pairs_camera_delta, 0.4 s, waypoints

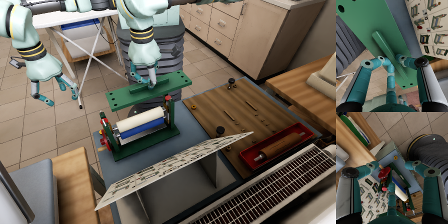R -359 -58 579, 2 65 76, 63 -60 50, 67, tips 0 -42 147, 36 20 146, -36 21 147. L -64 -96 564, 2 66 75, 45 67 -60, 7, tips 0 17 145, 5 -7 142, -5 -7 142. Base. Camera 1369, -2 -66 -75

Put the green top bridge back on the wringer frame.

R: position x=+0 y=+0 z=+0 grip=+1 thumb thumb_x=+0 thumb_y=-1 thumb_z=+0 index index_x=+0 index_y=+1 index_z=+0 middle middle_x=+0 middle_y=+0 middle_z=+0 | L: position x=-50 y=+25 z=+3 rotation rx=-0.5 ry=-0.1 rz=+0.2 grip=+18 thumb thumb_x=+0 thumb_y=-31 thumb_z=-20 index index_x=-26 index_y=+19 index_z=-26 middle middle_x=+26 middle_y=+19 middle_z=-26 | base forward=+0 left=+0 turn_left=+0.0
